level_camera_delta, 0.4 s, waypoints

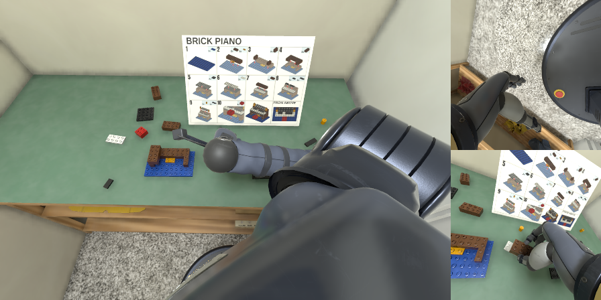R -30 557 344, -22 97 10, 35 -2 94, 13, tips 16 28 124, 15 67 125, 6 45 63, -10 43 56, -22 42 51. L -184 975 -268, 65 66 -38, 69 -72 -8, 96, tips 15 12 123, 21 -106 124, 4 -106 125, -13 -107 122, -28 -104 102. Base. Head -43 58. Camera 1435, 0 85 53, 100 0 0

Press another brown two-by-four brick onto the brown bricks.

R415508456500465500487t503538483i508461480m500499501r500499500l501500500 L500500500 B500500500
